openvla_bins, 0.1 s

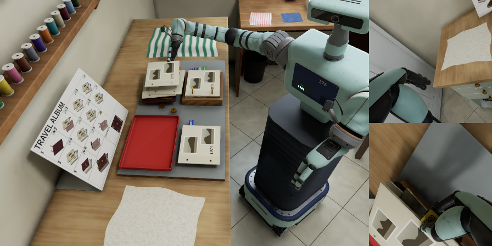R -79 -315 1343, -20 75 -63, -5 63 77, 0, tips 14 37 103, 20 46 105, 5 45 104. L 308 123 651, 8 66 75, 82 -47 32, 81, tips 13 10 103, 18 -89 104, 3 -90 105. Base. Camera 1798, -8 -66 -75

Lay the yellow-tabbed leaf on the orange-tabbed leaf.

126 132 133 128 128 128 0 128 128 128 128 128 128 128 128 128 128 128 128 128 128 128 255 128 128 128 128 128 128 128 128 128 128 128 128
